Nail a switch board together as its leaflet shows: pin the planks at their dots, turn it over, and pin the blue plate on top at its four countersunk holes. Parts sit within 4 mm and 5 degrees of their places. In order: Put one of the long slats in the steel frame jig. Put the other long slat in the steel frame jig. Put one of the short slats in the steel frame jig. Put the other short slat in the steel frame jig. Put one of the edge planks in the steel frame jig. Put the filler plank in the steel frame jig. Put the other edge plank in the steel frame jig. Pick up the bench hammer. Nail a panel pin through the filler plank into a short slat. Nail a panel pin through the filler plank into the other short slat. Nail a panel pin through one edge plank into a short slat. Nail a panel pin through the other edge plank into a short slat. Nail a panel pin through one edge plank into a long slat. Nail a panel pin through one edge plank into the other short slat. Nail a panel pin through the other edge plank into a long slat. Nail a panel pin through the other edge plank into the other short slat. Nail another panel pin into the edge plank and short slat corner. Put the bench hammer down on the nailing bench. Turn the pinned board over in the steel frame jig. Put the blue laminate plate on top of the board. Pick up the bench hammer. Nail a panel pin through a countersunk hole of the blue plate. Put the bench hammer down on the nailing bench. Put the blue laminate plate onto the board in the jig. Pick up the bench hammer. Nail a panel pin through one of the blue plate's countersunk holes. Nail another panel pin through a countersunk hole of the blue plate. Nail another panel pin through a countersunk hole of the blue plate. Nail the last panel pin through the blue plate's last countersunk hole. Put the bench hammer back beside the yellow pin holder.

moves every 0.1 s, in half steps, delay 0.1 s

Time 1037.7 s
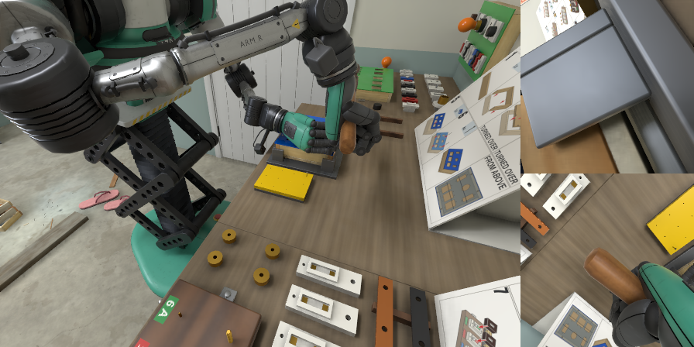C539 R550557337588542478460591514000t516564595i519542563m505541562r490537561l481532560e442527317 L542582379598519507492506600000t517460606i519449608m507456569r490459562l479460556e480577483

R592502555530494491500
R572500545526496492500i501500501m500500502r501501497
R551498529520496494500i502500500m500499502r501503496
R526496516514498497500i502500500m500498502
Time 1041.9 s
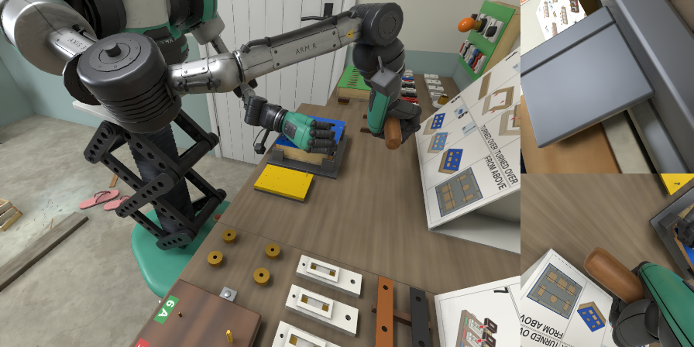C539 R570559349591540490464589528000t516564596i520542563m505540562r490536561l481532560e457529332 L542582379598519506492506600000t517461606i519449608m507456569r490459562l479460556e480577483

Lt500503500i499497500
Lt500504500i499496500
Lt500509501i498489500m500500502r500500502l500500501
Lt501509501i499489500l500500502
Lt501508501m500500502r500501503l500501503
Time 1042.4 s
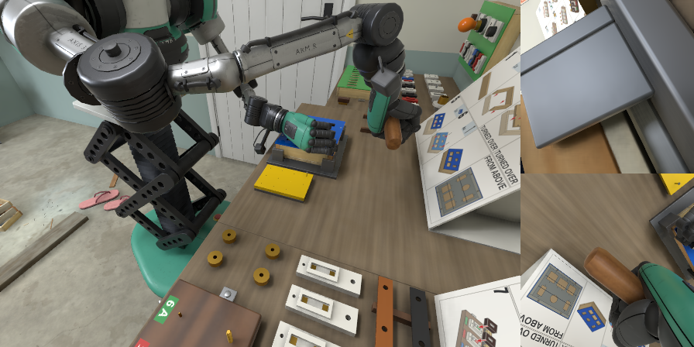C539 R570559348591540490464589528000t516564596i520542563m505540562r490536561l481532560e457529332 L542582379598519507492506600001t517466606i519443608m507456570r490459562l479460556e480577483

Lt501505500i500499500m500500502
Lt501503500i500502500m500500503
Lt501501499r500500501l501500501
L499494502t501500500
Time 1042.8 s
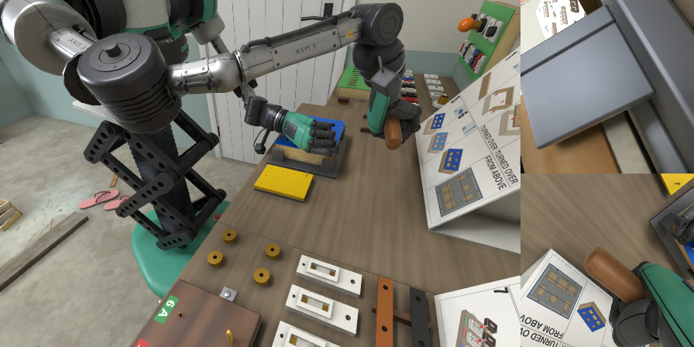C539 R570559348591540490464589528000t516564596i520542563m505540562r490536561l481532560e457529332 L542582379598519507492506600012t517473607i518437608m507457573r491460565l478461559e480577483

L499490502t502499500
L498478505500504500500t501498500e512490512
L494464513500508500500t500496500e519484526
L493460530504516502500t499495500
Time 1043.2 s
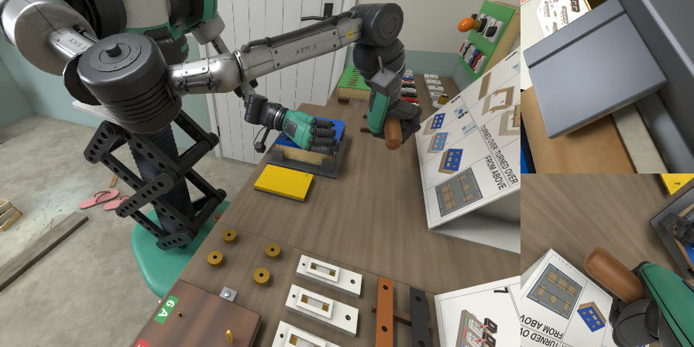C539 R570559348591540490464589528000t516564596i520542563m505540562r490536561l481532560e457529332 L542580379598519506493506600010t518472606i518438608m507457574r491460566l479461559e481577484

L489470550507528505500
L487482564508536508500
L487488571508540508500
L487496575507540510500
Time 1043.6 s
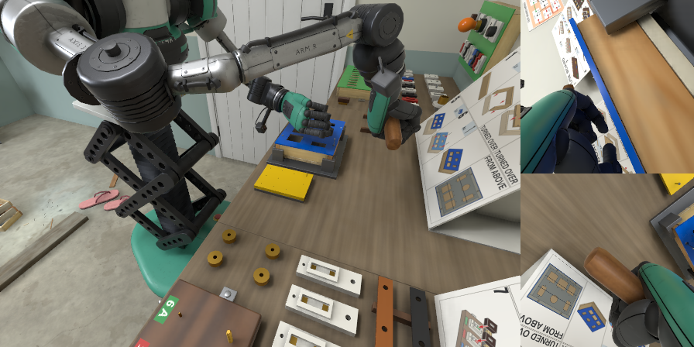C539 R570559348591540490464589528000t516564596i520542563m505540562r490536561l481532560e457529332 L540575387597522490510502599006t518468606i518438608m507457574r491460566l479461559e486569500

L487504579507538514500
L489514576505534513500
L492524564503530512500
L493534545502520510500
